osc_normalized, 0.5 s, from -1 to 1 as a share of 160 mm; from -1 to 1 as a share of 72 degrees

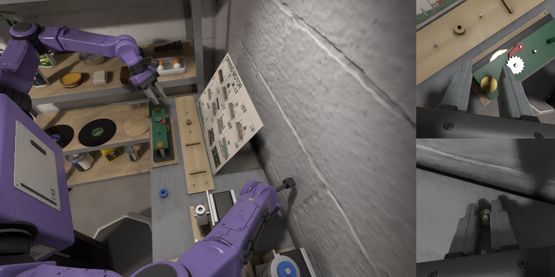R 670 -293 34, 47 6 -88, 12 -99 0, 17. L 500 242 166, 22 -42 -88, -88 -47 0, 34. Base. Camera 374 -417 721, 29 54 -79, 87 -49 -2

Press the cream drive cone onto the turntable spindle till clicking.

[-0.235, 0.436, 0.437, -0.001, 0.002, 0.103, 0.81, 0.085, 0.358, 0.102, -0.008, -0.005, 0.281, -0.01, 0.000, 0.000, 0.000]
